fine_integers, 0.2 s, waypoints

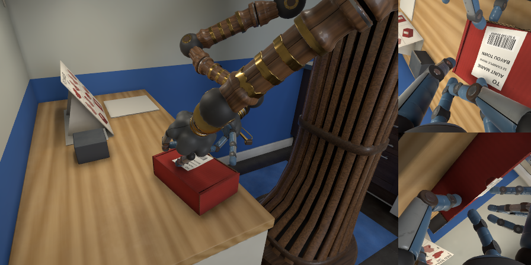R 602 -47 938, 87 15 -46, 46 7 89, 24, tips 0 -22 178, 146 0 157, 0 22 179, -146 0 157. L 706 7 992, 4 -70 -71, -95 20 -25, 0, tips 0 -27 160, 32 -5 189, -1 -35 190, -45 5 192. Base. Camera 950 608 1382, -41 -79 -46, -89 46 1
60185,-4666,93837,14452,17044,10391,2392,0,-2184,17843,14619,10,15731,-14,2169,17883,-14609,-14,15749,70634,746,99214,15218,-20750,8901,0,0,-2718,15994,3220,-503,18934,-133,-3549,19022,-4458,544,19200,0,0,0

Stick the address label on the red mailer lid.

60351,-4675,93809,14427,16998,10414,2428,0,-2219,17885,14580,10,15752,-14,2203,17817,-14620,-15,15778,71113,1071,99393,16367,-19528,8544,0,0,-2782,15939,3233,-502,18959,-132,-3273,18963,-3198,1529,18898,8,0,1
